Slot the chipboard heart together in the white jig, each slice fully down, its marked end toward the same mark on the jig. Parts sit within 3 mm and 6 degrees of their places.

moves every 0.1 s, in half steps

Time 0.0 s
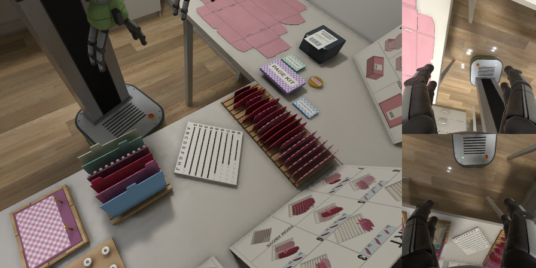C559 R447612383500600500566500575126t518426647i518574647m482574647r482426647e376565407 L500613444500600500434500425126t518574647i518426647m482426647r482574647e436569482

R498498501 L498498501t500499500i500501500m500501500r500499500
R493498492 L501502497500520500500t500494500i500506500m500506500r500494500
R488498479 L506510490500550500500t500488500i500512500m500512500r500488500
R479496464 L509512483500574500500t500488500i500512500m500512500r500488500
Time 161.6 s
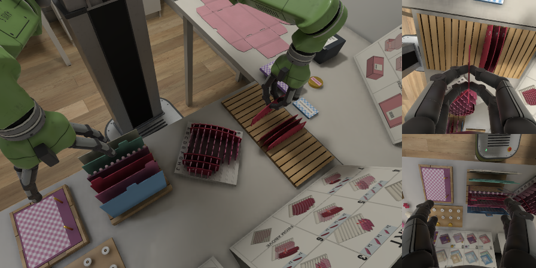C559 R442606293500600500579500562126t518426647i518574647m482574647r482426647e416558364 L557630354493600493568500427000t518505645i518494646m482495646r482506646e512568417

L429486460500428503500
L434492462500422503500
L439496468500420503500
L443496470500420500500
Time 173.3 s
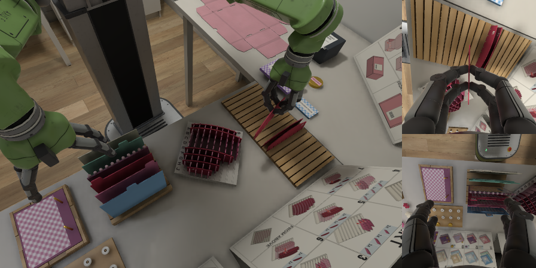C559 R442606293500600500579500562126t518426647i518574647m482574647r482426647e416558364 L558629350499599488581494441000t518505646i518494646m482494645r482506645e510567417

L435496485501422504500e467504507
L441496487501422504500
L444498487501420504500
L444498487500420506500
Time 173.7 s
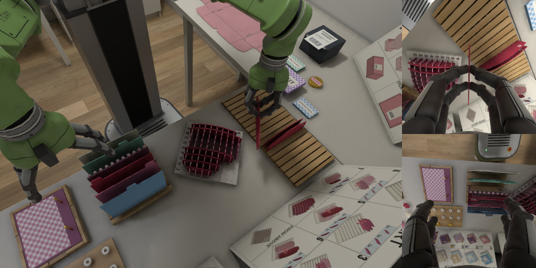C559 R442606293500600500579500562126t518426647i518574647m482574647r482426647e416558364 L545628346504599490600496497000t518505646i518494646m482494645r482506645e503567419

L444498487498422504500
L446500489498422504500
L444502487498420504500
L441502487498420504500
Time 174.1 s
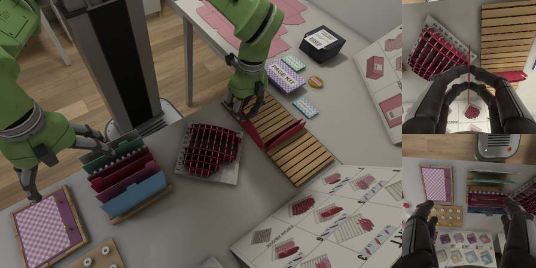C559 R442606293500600500579500562126t518426647i518574647m482574647r482426647e416558364 L533629343507599492585498553000t518505646i518494646m482494645r482506645e498565419

L439502487498420504500
L437504485497422503500
L435504485497428503500
L435504485497436503500
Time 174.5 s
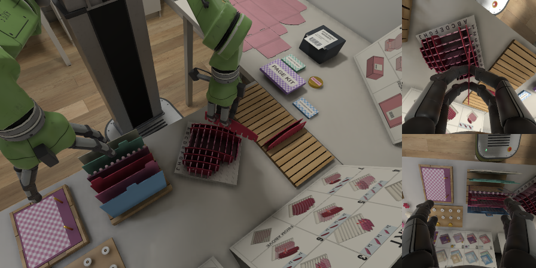C559 R442606293500600500579500562126t518426647i518574647m482574647r482426647e416558364 L519630339510599495542500591000t518505646i518494646m482494645r482506645e494563417

L446506489498456501500
L462508493498476501500
L482506497498490501500
L494504500
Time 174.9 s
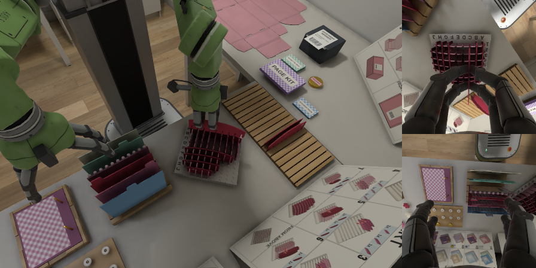C559 R442606293500600500579500562126t518426647i518574647m482574647r482426647e416558364 L510631337510599496521501598000t518505646i518494646m482494645r482506645e492562415

hold
L500502503
hold
hold
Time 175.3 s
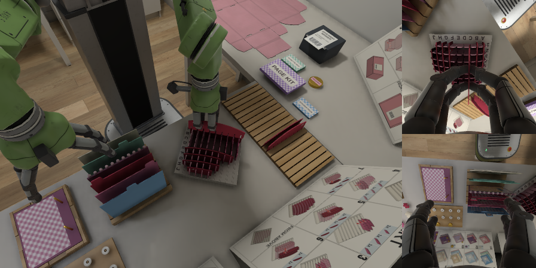C559 R442606293500600500579500562126t518426647i518574647m482574647r482426647e416558364 L510632337510599496521502598000t518505646i518494646m482494645r482506645e492562415

hold
L501500504498500501500
L502502506494500502500
L502504506
L501508504
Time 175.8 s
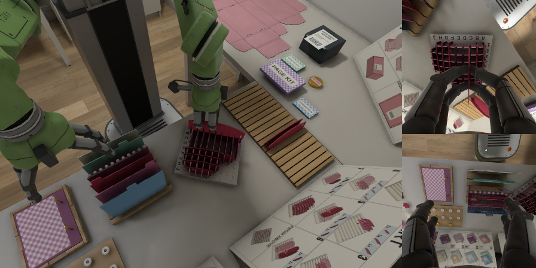C559 R442606293500600500579500562126t518426647i518574647m482574647r482426647e416558364 L511633337509599494521504598000t518505646i518494646m482494645r482506645e492563417

L500510503
L498510501
L498510501
L500510503
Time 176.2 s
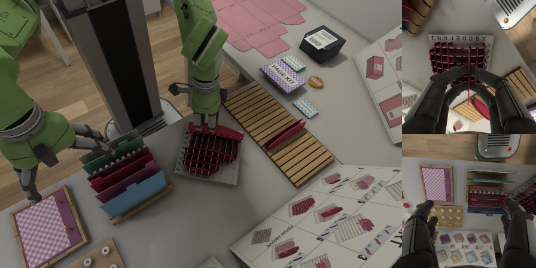C559 R442606293500600500579500562126t518426647i518574647m482574647r482426647e416558364 L510635337509599494521504598000t518505646i518494646m482494645r482506645e492564417

L500508503
L501508502498500501500
L501508502
L500510503
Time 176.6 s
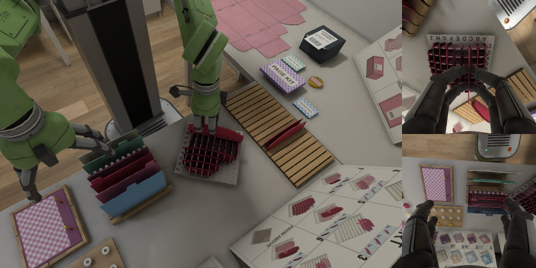C559 R442606293500600500579500562126t518426647i518574647m482574647r482426647e416558364 L511637337508599494521505598000t518505646i518494646m482494645r482506645e492565417

L500510503
L500508503
L500508503
L500510503
